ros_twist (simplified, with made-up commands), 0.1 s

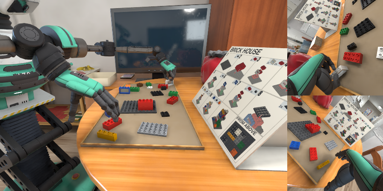R 499 -27 100, -1 0 -100, 82 57 0, 96, tips 15 -12 123, 21 106 124, 4 107 126, -13 107 122, -28 104 102. L 532 655 42, 12 21 -97, -86 52 0, 4, tips 18 -32 107, 18 -58 108, 7 -44 68, -10 -40 60, -21 -40 54. Base. Camera 778 -288 287, -40 85 -34, 91 42 -3

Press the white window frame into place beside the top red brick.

right_twist: {linear: {x: 0.000, y: 0.000, z: 0.000}, angular: {x: 0.00, y: 0.00, z: 0.00}}
right_gripper: {position: 0.096}
right_thumb: {thumb_x: 0.000, thumb_y: 0.000, thumb_z: 0.000}
right_index: {index_x: 0.000, index_y: 0.000, index_z: 0.000}
right_middle: {middle_x: 0.000, middle_y: 0.000, middle_z: 0.000}
right_ring: {ring_x: 0.000, ring_y: 0.000, ring_z: 0.000}
right_little: {little_x: 0.000, little_y: 0.000, little_z: 0.000}
left_twist: {linear: {x: -0.002, y: -0.014, z: 0.083}, angular: {x: 0.00, y: 0.00, z: 0.00}}
left_gripper: {position: 0.000}
left_thumb: {thumb_x: 0.000, thumb_y: 0.000, thumb_z: 0.000}
left_index: {index_x: 0.000, index_y: 0.000, index_z: 0.000}
left_middle: {middle_x: 0.000, middle_y: 0.000, middle_z: 0.000}
left_ring: {ring_x: 0.000, ring_y: 0.000, ring_z: 0.000}
left_little: {little_x: 0.000, little_y: 0.000, little_z: 0.000}
cmd_vel: {linear: {x: 0.000, y: 0.000}, angular: {z: 0.00}}
